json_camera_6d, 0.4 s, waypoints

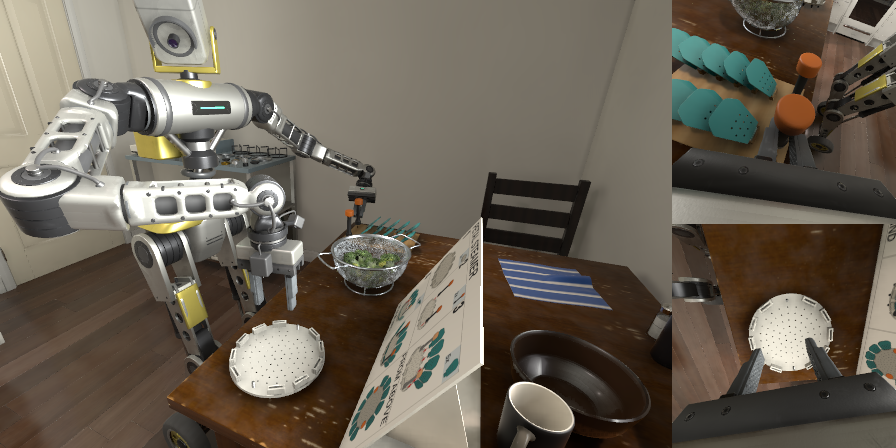R -117 146 599, 2 93 36, 96 8 -26, 58. L 88 -39 1235, -20 86 -48, -97 -10 23, 15. Base. Camera 484, 1 -93 -37
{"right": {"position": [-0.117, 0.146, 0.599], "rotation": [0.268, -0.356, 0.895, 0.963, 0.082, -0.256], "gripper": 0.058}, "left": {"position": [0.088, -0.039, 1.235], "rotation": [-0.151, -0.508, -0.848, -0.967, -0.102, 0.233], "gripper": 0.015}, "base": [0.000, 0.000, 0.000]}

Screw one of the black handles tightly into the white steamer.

{"right": {"position": [-0.105, 0.038, 0.681], "rotation": [0.263, -0.404, 0.876, 0.944, -0.081, -0.321], "gripper": 0.058}, "left": {"position": [0.097, -0.072, 1.118], "rotation": [-0.232, -0.495, -0.837, -0.961, -0.018, 0.277], "gripper": 0.000}, "base": [0.000, 0.000, -0.001]}
